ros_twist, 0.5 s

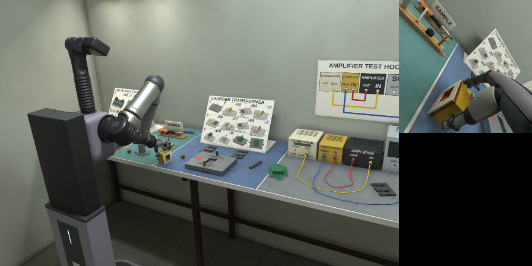R 442 -62 55, 28 -6 -96, 94 -18 29, 75, tips 13 -5 105, 19 82 107, 5 84 105, -9 34 56. Base. Camera -841 -1116 766, 79 50 -35, 51 -85 -6

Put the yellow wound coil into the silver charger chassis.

twist: {linear: {x: 0.001, y: -0.001, z: -0.002}, angular: {x: 0.00, y: 0.00, z: 0.00}}
gripper: {position: 0.077}
thumb: {thumb_x: 0.000, thumb_y: 0.000, thumb_z: 0.000}
index: {index_x: 0.002, index_y: 0.004, index_z: -0.003}
middle: {middle_x: 0.000, middle_y: 0.000, middle_z: 0.000}
ring: {ring_x: 0.000, ring_y: 0.000, ring_z: 0.000}
cmd_vel: {linear: {x: 0.000, y: 0.000}, angular: {z: 0.000}}
